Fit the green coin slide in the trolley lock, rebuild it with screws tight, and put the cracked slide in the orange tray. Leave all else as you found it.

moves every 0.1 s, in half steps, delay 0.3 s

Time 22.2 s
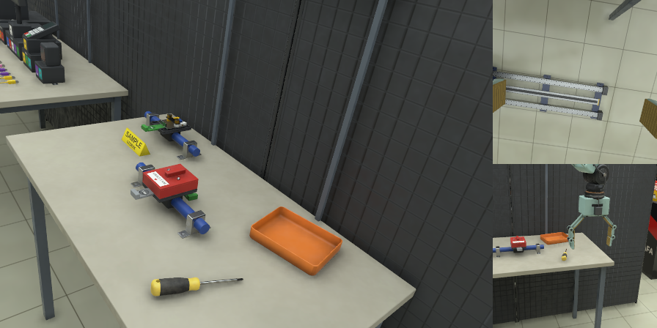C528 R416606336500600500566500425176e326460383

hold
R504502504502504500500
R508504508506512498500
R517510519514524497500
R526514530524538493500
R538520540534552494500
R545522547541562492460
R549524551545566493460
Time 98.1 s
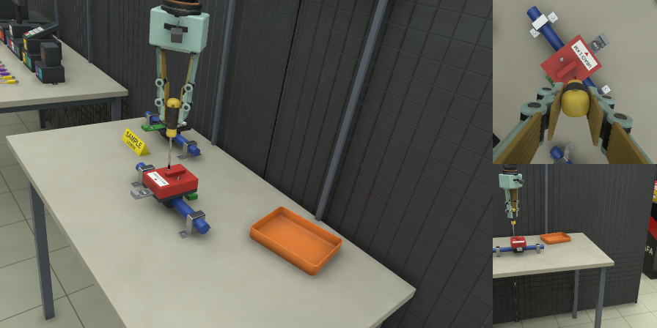C528 R468596486500600500400500505032e356483463

R500504500500414500500
R500504500500414500500
R500504500500414500500
R500504500500414500500
R500504500500414502500
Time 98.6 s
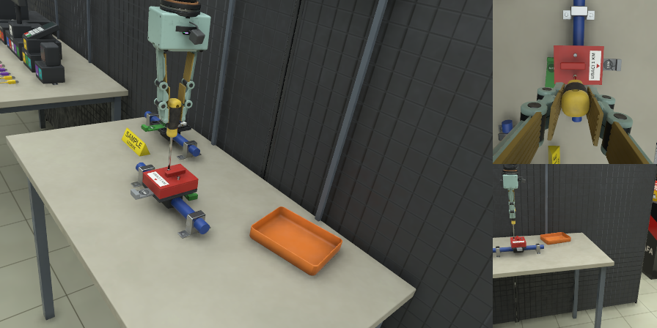C528 R468596486500600500421500438032e355483462

R500504500500414500500
R500504500500414500500
R500504500500414500500
R502504500500414502500
R500504498500414500500
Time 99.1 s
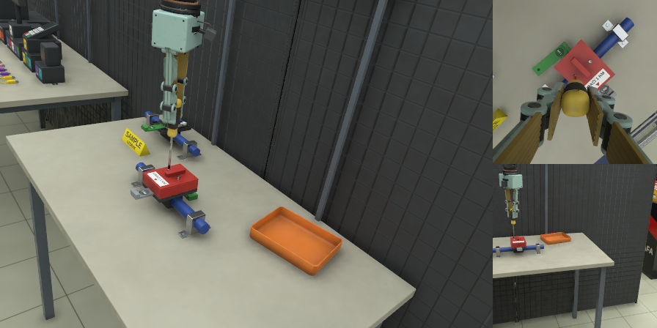C528 R468596486500600500486500401032e355483462

R500504498500414500500
R500504500500414500500
R502504500500414502500
R502504500500414500500
R500504500500414500500
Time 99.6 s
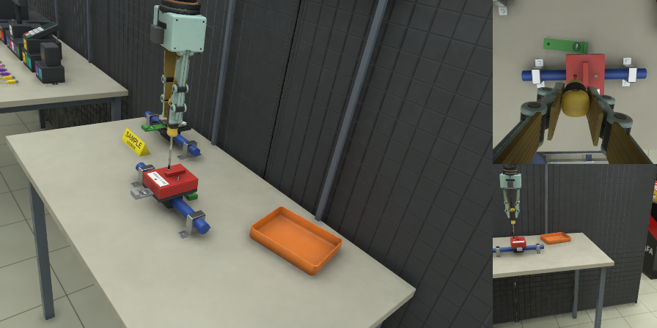C528 R468596486501600500559500419032e355483462

R500504500500414500500
R502504500500414500500
R502504500500416500500
R502504500500416500500
R502504500500414500500
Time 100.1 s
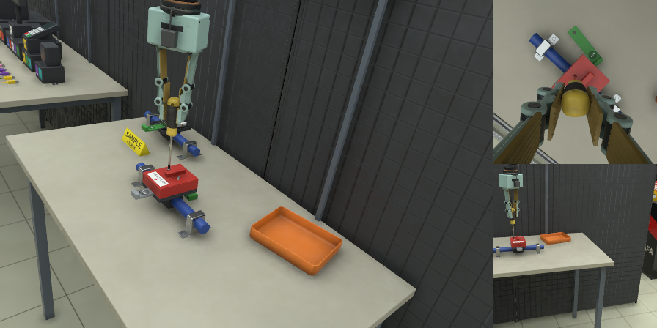C528 R468596486500600500599500483032e356483462

R500504500500414500500
R500504500500414500500
R500504502500414500500
R500504500500414500500
R500504500500416500500
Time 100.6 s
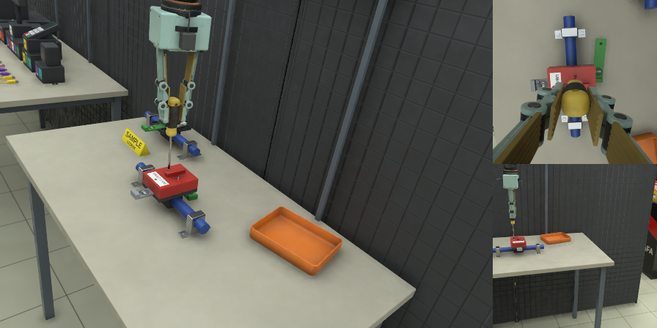C528 R468596486500600500583500556032e356483462

R500504500500416500500
R502504500500426500500
R502504502500454500500
hold
hold
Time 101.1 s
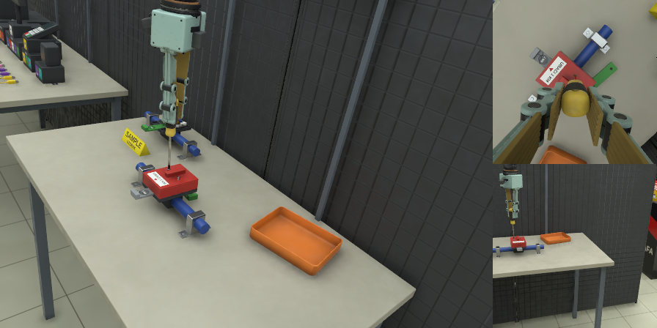C528 R468596486500600500521500598032e356483462

hold
R500496500
R500490500500506500500
R500488500500534500500
R502492500500564500500
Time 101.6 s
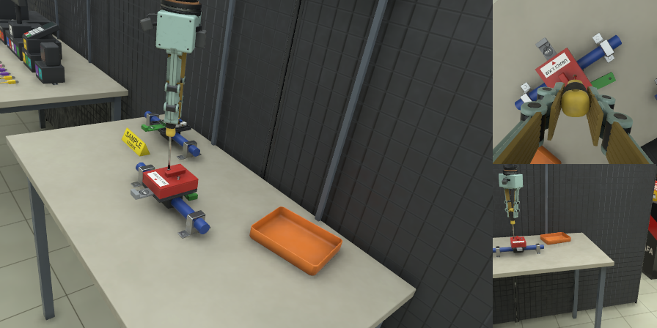C528 R468596486500600500502500600032e356483463

R500500498500580500500
R500502498500584500500
R500500500500584500500
R500498500500582500500
R498500500500582500500
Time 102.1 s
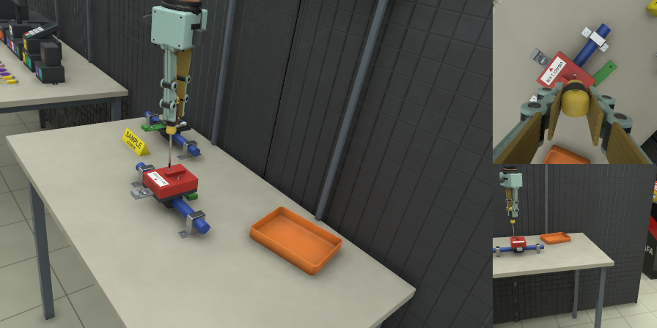C528 R468594486500600500539500592032e356483462

R498498500500584500500
R500500500500584500500
R500500500500584500500
R500500500500584500500
R500500500500584500500
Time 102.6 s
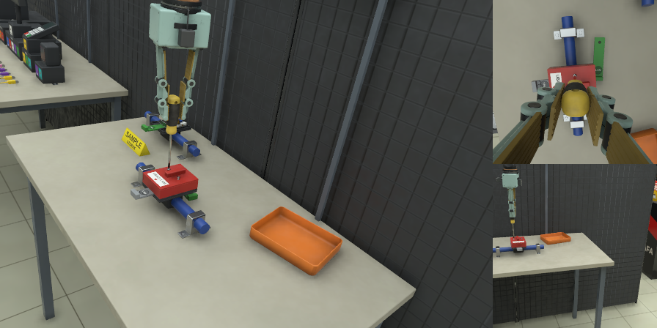C528 R468594486500600500592500539032e355483462

R500498500500584500500
R498500500500584500500
R498500500500584500500
R500500500500582500500
R500498500500582500500
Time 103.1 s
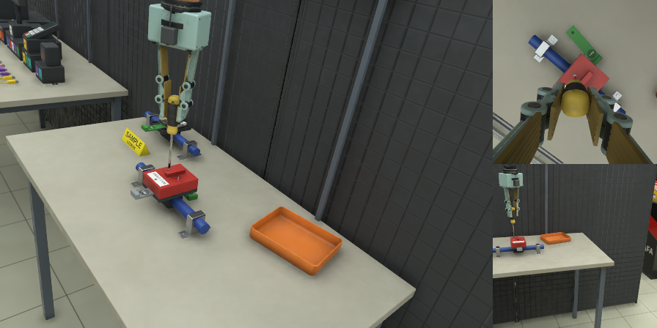C528 R468594486500600500593500464032e356483462

R500498500500584500500
R500500502500584500500
R500500502502584500500
R500500500500584500500
R498498500500584500500
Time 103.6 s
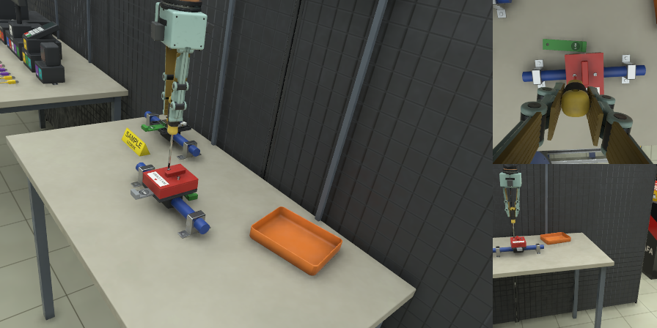C528 R468594486500600500542500409032e355483462

R500500502500584500500
R500500500500582500500
R500500500500584500500
R500500500500584500500
R500500500500584500500
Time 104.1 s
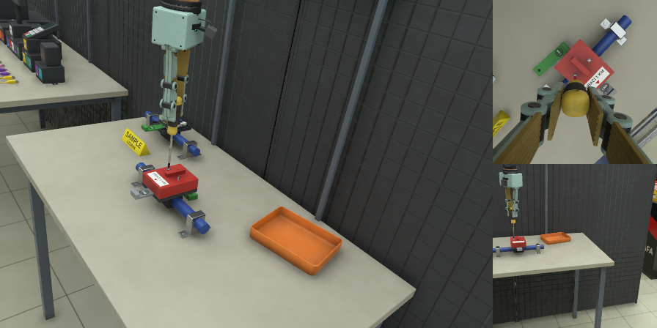C528 R468594486500600500468500405032e355483462

R500500500500582500500
R500500500500584500500
R500500500500584500500
R502502500500582500500
R502508500500556500500
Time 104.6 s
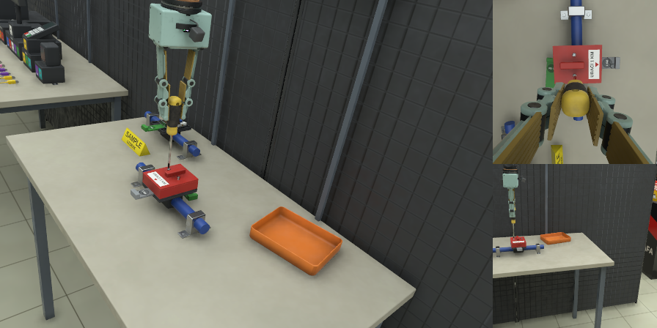C528 R468595486500600500411500454032e356483462

R500512500500520500500
R498510500500476498500
R498506500500440500500
R500506500500420500500
R502506500500414502500
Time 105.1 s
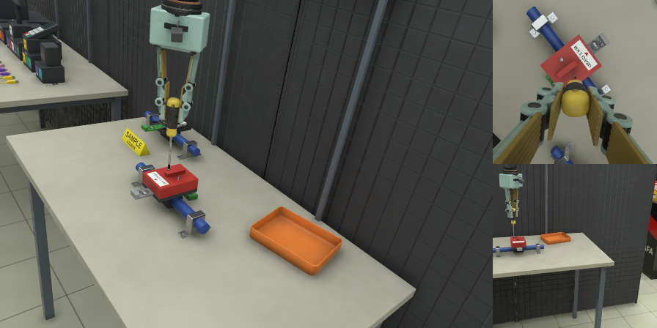C528 R468596486500600500400500508032e356484462

R500506500500414500500
R500506500500416500500
R500506500500414500500
R500506500500414500500
R500506500500414500500
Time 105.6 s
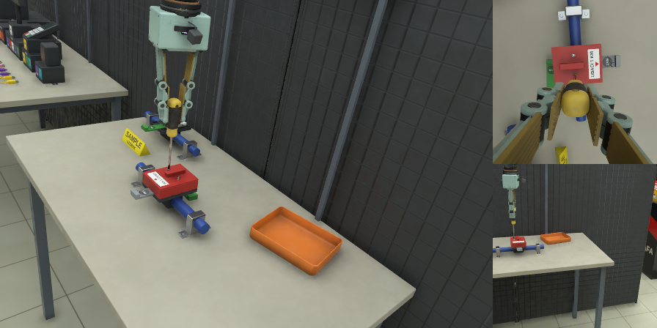C528 R468596486500600500416500446032e356483462

R500506500500414500500
R500506500500414500500
R500506500500414500500
R500506500500414500500
R502506500500414502500
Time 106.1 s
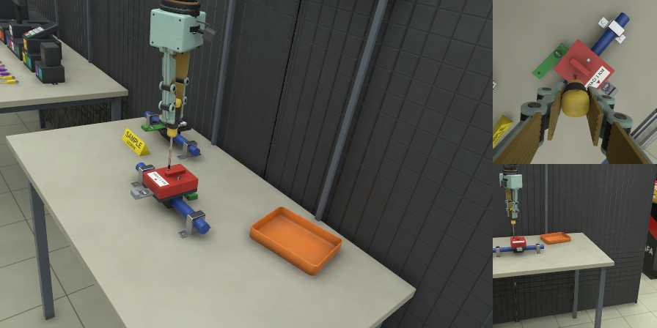C528 R468596486500600500477500403032e355483462

R502506500500414502500
R500506500500414500500
R500506500500414500500
R500506500500414500500
R502506500500414500500
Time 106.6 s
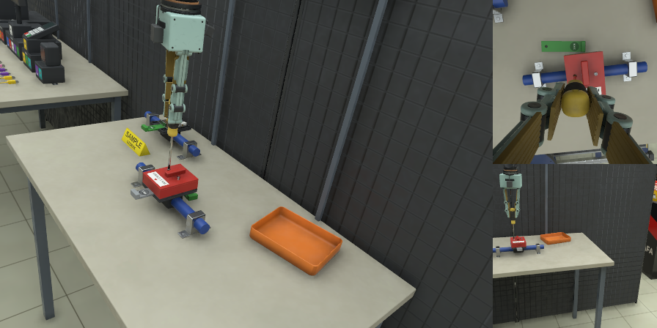C528 R468596486500600500551500414032e356483462

R500506500500414500500
R500506500500414500500
R502506500500414500500
R502506500500414500500
R502506500500414500500
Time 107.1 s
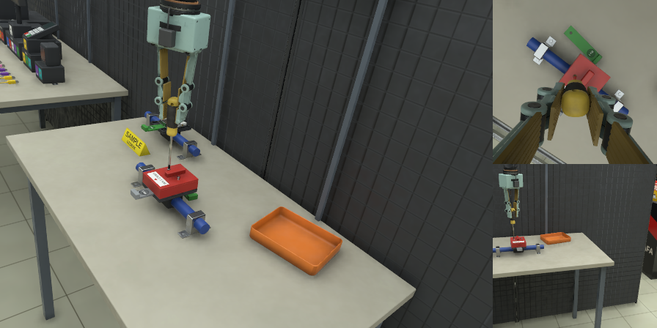C528 R468596486500600500596500474032e355483462

R502506502500414500500
R500506500500414500500
R500506500500414500500
R500506500500414500500
R502506502500414500500
